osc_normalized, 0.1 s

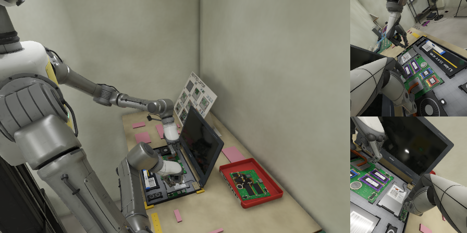R 420 -164 903, 0 0 -100, 97 -22 0, 0, tips 17 42 134, 19 55 135, 6 47 74, -11 44 65. L 515 25 896, 3 3 -100, 21 98 4, 29, tips 15 -19 122, 16 -82 123, 7 -47 80, -11 -43 71. Base. Camera 153 -720 1602, 40 75 -52, 86 -50 -6

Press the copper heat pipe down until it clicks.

[0.012, 0.025, 0.010, 0.000, 0.000, 0.000, 1.00, 0.000, 0.000, 0.000, 0.000, 0.000, 0.000, 0.000, 0.000, 0.000, 0.000, 0.000, 0.000, -0.020, 0.104, 0.015, -0.006, 0.007, 0.000, 0.43, 0.000, 0.000, 0.000, 0.000, 0.000, 0.000, 0.000, 0.000, 0.000, 0.000, 0.000, 0.000, 0.000, 0.000, 0.000]
